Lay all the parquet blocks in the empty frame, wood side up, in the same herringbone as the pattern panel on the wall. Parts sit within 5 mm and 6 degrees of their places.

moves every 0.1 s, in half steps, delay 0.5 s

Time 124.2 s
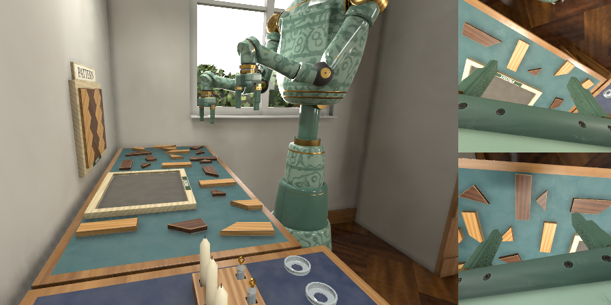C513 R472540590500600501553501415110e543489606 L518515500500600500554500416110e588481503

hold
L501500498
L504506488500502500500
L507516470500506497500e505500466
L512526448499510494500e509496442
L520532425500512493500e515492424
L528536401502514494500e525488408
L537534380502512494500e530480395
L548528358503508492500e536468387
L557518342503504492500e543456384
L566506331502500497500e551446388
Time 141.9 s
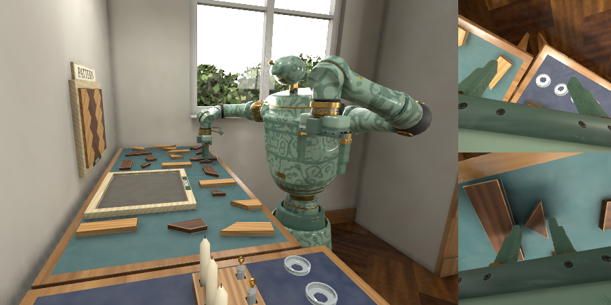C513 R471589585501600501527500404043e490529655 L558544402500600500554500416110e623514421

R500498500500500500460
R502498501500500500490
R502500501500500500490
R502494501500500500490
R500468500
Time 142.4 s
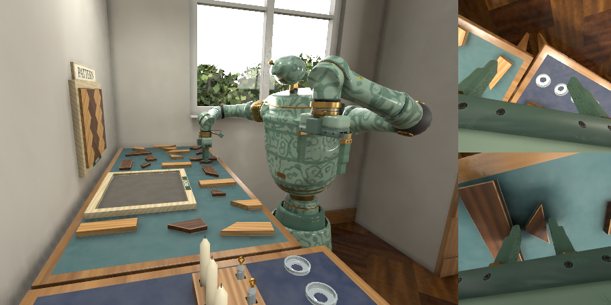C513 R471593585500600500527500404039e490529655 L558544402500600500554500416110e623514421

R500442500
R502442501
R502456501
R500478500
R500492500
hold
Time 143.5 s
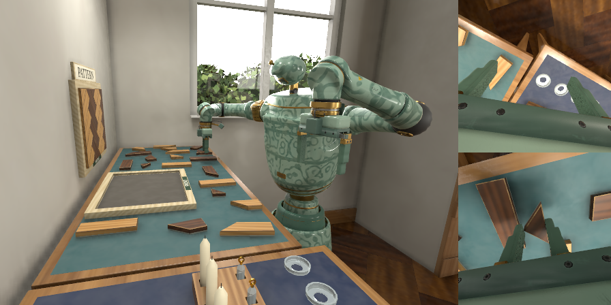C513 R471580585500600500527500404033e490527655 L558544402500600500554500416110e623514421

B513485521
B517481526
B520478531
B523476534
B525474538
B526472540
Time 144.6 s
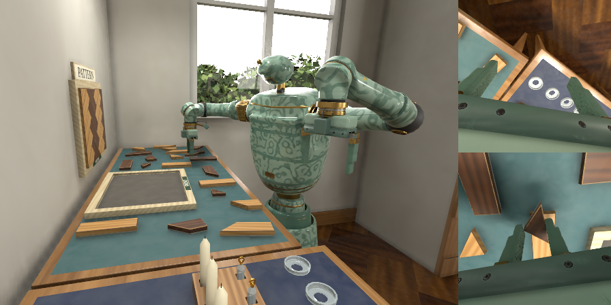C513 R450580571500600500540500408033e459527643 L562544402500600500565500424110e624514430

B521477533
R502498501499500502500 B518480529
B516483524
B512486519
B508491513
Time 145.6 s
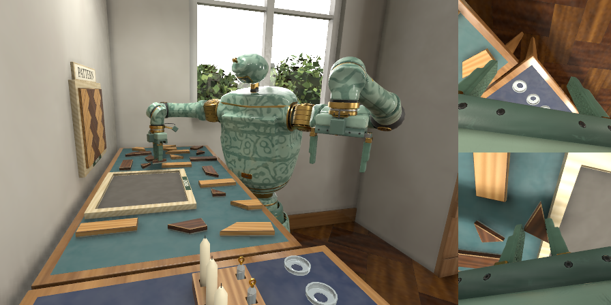C513 R418581539500600500562500422033e409527611 L570544404500600500582500443110e623514447

hold
R500498497500502500500
R495492484500516500500
R488488466500532500500
R480490444500548500500
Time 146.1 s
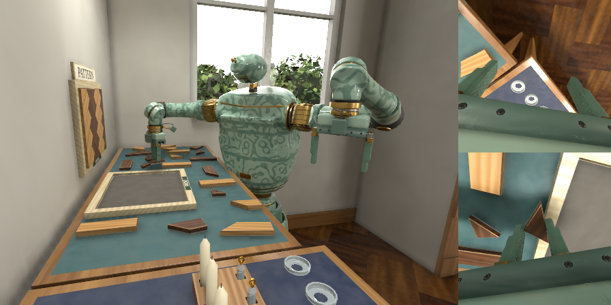C513 R417580537500600500563500422033e407527609 L570544404500600500583500444110e623514447

R473496429500560500500
R472498418498572499500
R470498411497578500500
R468498410499580502500
R468500410500580500500
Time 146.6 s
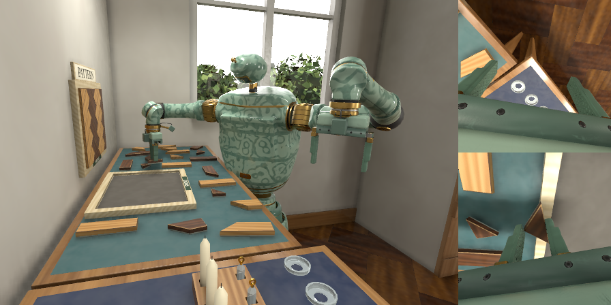C513 R416579533500600500553500415033e406527605 L570544404500600500583500444110e623514447

R468500410500580500500
R466498409499580502500
R468498407499580502500
R468500410500580500500
R470500414500576500500e526492414
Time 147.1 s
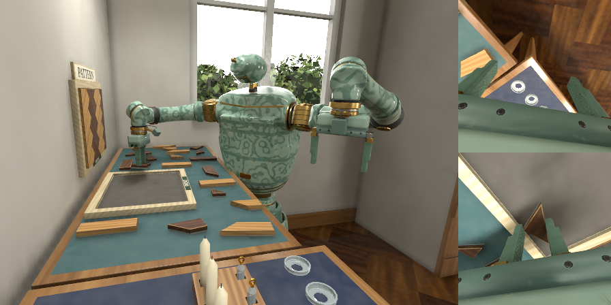C513 R407579509500600501483501402033e402532583 L570544404500600500583500444110e623514447

R474502422499568502500e528482421
R477510437499556502500
R482520454499542502500
R490518477499522502500
R496506492
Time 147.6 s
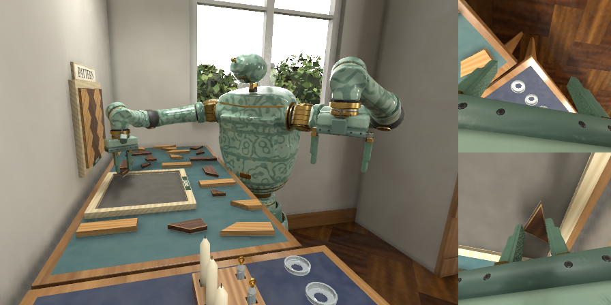C513 R399579487501600502425502434033e406534558 L570544404500600500583500444110e623514447

hold
hold
hold
hold
R496504502499502502500
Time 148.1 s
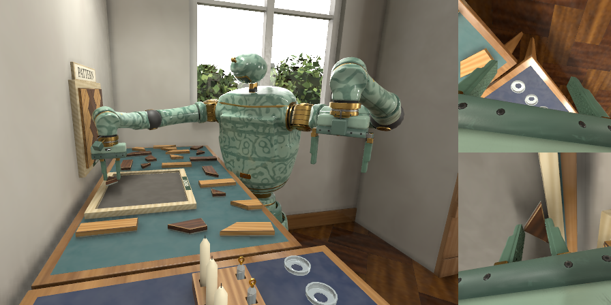C513 R394582473500600501403501474033e412533542 L570544404500600500583500444110e623514447

R492510501
R492512501e500498500
R497512500500502500500e499496502
R499520502
R500528500
R500522500
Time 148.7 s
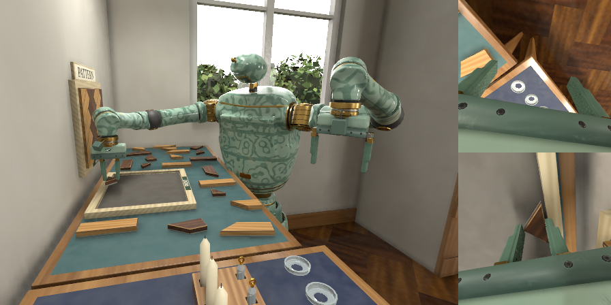C513 R393583472499600500403500474033e412533542 L570544404500600500583500444110e623514447

R499510502
R497502500
R496504499
hold
hold
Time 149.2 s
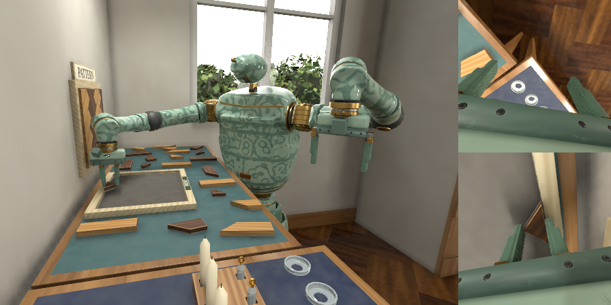C513 R392588472500600500403500475033e413534542 L570544404500600500583500444110e623514447

hold
R500500500
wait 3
R499500502500500500530
hold
hold
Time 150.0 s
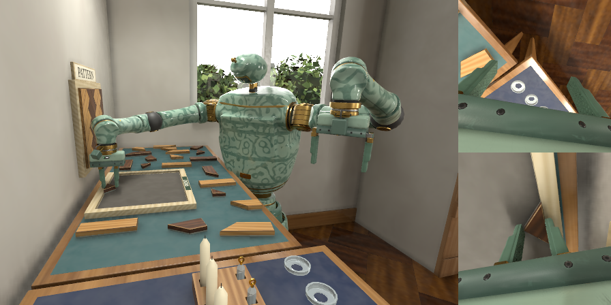C513 R392589472500600500403500475033e413535542 L570544404500600500583500444110e623514447

hold
R502490501
R500472500
R497454510500502500500
R493448535500510500500
R488456562500520500500
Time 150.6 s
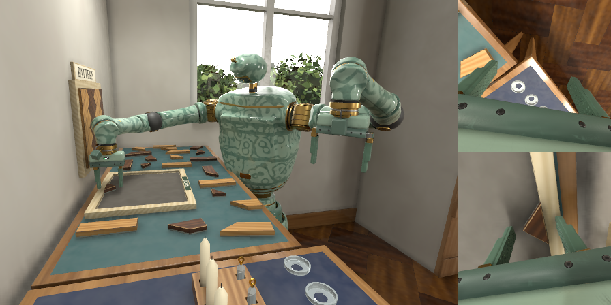C513 R392590472500600501403500475063e413535542 L570544404500600500583500444110e623514447

R482476589500530500500
R479492610500536500500
R479500627501542498500
R481500634501544498500
R483500638501544498500
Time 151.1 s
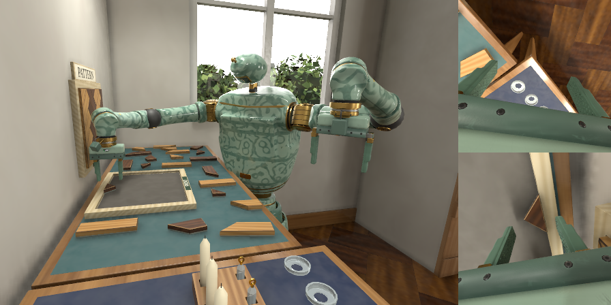C513 R392583474499600501403500476063e411531545 L570544404500600500583500444110e623514447

R484498639501544498500
R486498637501546498500
R484500636501546498500
R481500637503544500500
R480500635503544500500
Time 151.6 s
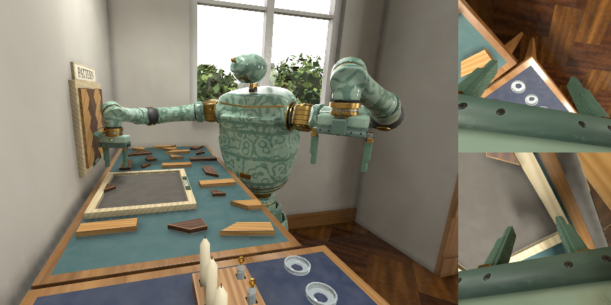C513 R387579501499600500400499508063e402532575 L570544404500600500583500444110e623514447

R478500634500544500500
R474498633500544500500
R469498633501544498500
R465500632501544498500
R459498627500544500500
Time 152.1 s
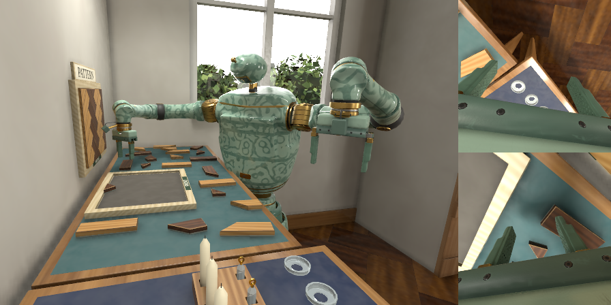C513 R382579540500600500414500551063e407528609 L570544404500600500583500444110e623514447

R459498622500544500500
R465500625500544500500
R472500629502544501500e534492531
R473498631502544501500
R473500631500544500500
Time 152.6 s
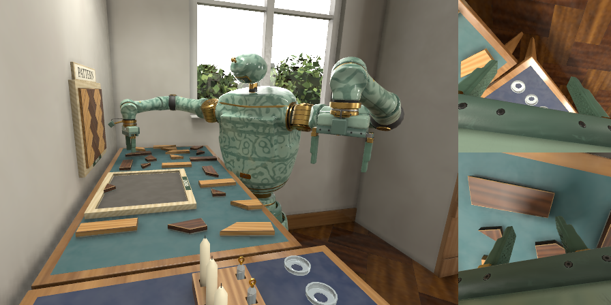C513 R375579573500600500438500579063e421515631 L570544404500600500583500444110e623514447

R472500632500544500500
R475502629502542501500
R476506620502540501500
R480512605500536500500
R483522582500528500500
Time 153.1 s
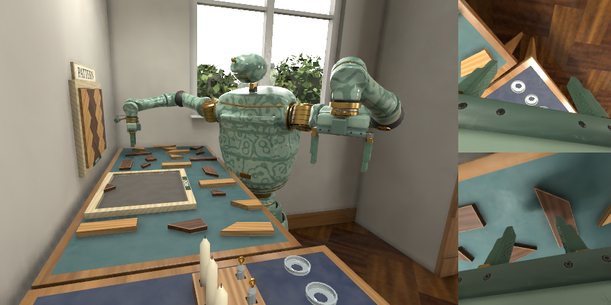C513 R365579611500600499480501598063e430511640 L570544404500600500583500444110e623514447

R488526556502518501500
R493516525503508500500
hold
hold
hold
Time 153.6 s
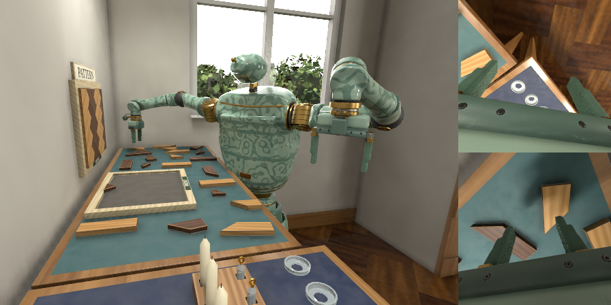C513 R359580644500600499518501598063e430512640 L570544404500600500583500444110e623514447

R502522504502502501500
R507544508502504501500e501522506
R505546504
R502536501
R502518501
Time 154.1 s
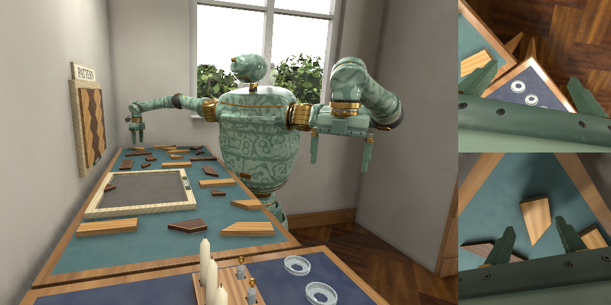C513 R357584651500600500526500596063e427515638 L570544404500600500583500444110e623514447

hold
hold
hold
R500500500500500500460
R500500500500500500460
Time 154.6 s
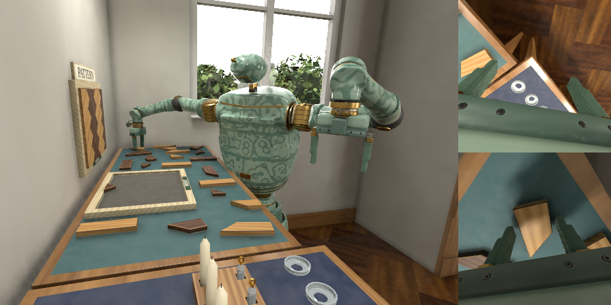C513 R358592652500600501528499596063e427519638 L570544404500600500583500444110e623514447

R500500500500500500460
R500500500500500500490
R500482500500500500490
R500452500500500500490
R504434491500494500500
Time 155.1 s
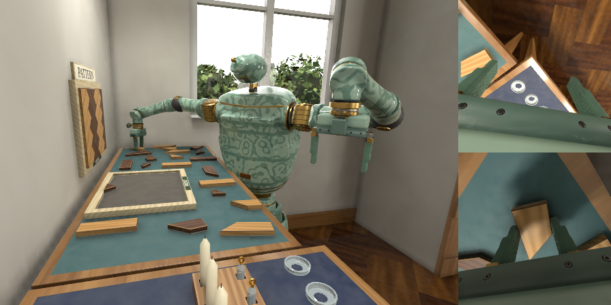C513 R358593652500600501528499596049e427519638 L570544404500600500583500444110e623514447

R510434467500482500500
R515452438500470500500
R520478412500458500500e522480514
R523494394500448500500e513492510
R524498383500442500500e503494502
R525500378498440499500e494498495
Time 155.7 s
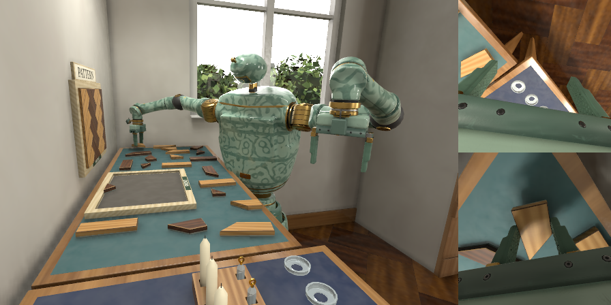C513 R358587652500600501528499596048e429515639 L570544404500600500583500444110e623514447

R526500377498438499500
R527500375498438499500
R529500373498438499500
R527500375498438499500
R526500377500438500500
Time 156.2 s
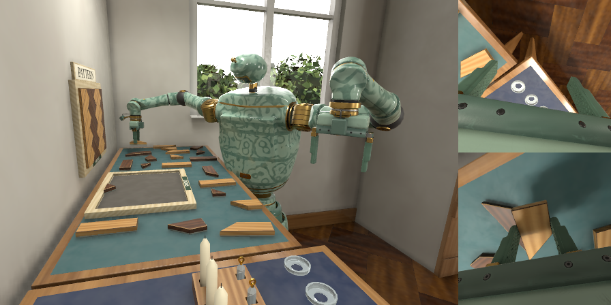C513 R363579627499600502486498599048e433510642 L570544404500600500583500444110e623514447

R526500377500438500500
R526500377498440499500
R526500377498440499500
R527500379498440499500
R527500379500438500500
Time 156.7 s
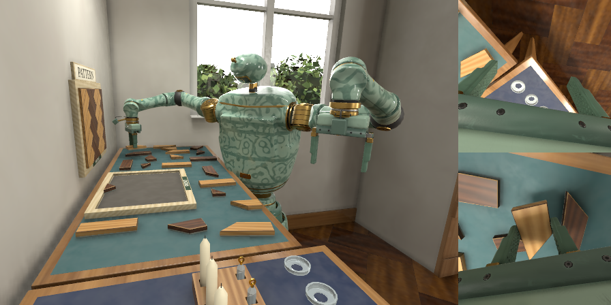C513 R370579594499600501434499575048e427510637 L570544404500600500583500444110e623514447

R525500378499438502500
R526500377497440500500e460548407
R526498377498440499500
R525496378500440500500
R526500377500440500500
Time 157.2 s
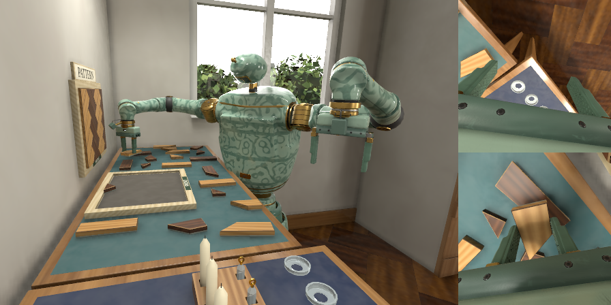C513 R377579560500600500404500528048e414520623 L570544404500600500583500444110e623514447

R526500377499438502500
R526500377499438502500
R525500381497442500500
R524502390497446500500
R519510406497452500500
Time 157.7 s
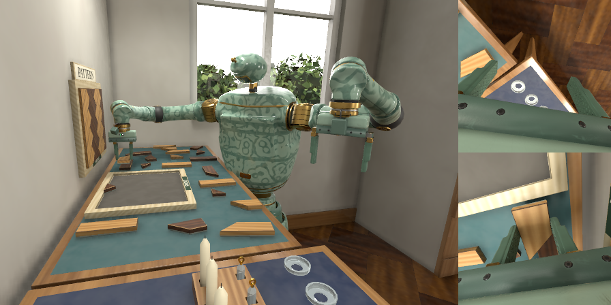C513 R384579527500600500404500471048e404533596 L570544404500600500583500444110e623514447

R516522427499462502500
R510524454499476502500
R503514482
hold
hold
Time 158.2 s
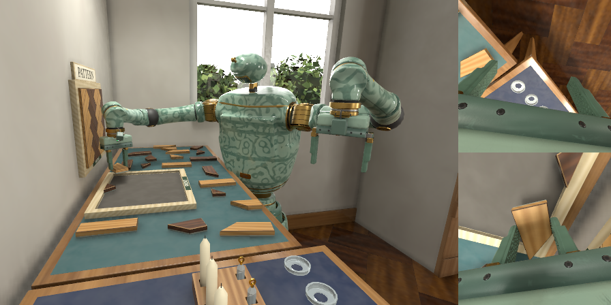C513 R390579495500600501434500425048e404533565 L570544404500600500583500444110e623514447

hold
hold
hold
R500498503
hold
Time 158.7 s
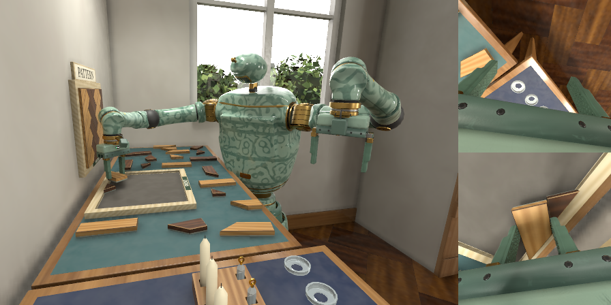C513 R393583483499600500450500413048e407534555 L570544404500600500583500444110e623514447

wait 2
R500504500501500498500
R503512500
R503520500
R500524500498502499500
R499518502
R497506500500500500500
